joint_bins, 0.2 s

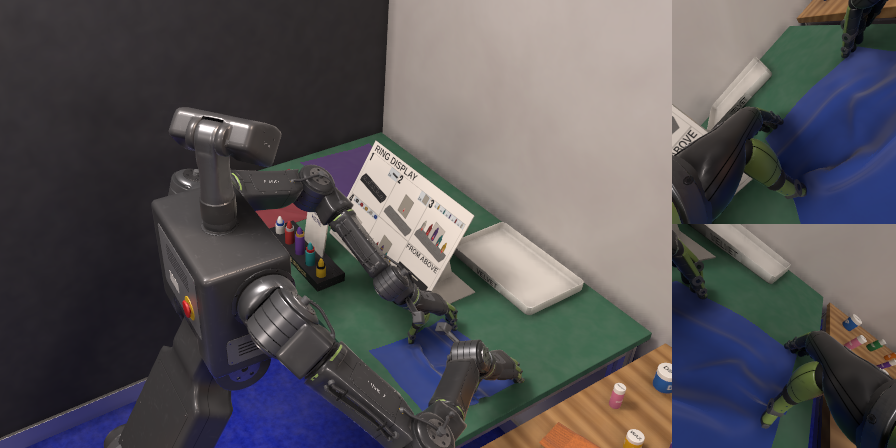R joints 39 45 -60 91 -148 46 -133, 548 -216 15, 6 11 -99, 99 9 7, 96, tips 15 -16 120, 21 105 124, 4 106 125, -13 107 122, -28 104 102. L joints 74 10 -112 83 30 -60 94, 528 -20 16, 7 2 -100, -99 11 -6, 96, tips 15 10 122, 21 -106 124, 4 -106 125, -13 -107 121, -28 -104 103. Torso joints 475. Base. Camera -348 -1101 1347, 39 70 -59, 88 -48 1

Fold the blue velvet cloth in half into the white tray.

127 132 129 136 127 132 131 255 128 128 128 128 128 128 128 128 128 128 128 128 128 128 128 132 128 126 133 130 126 131 255 128 128 128 128 128 128 128 128 128 128 128 128 128 128 128 128 128 128 128
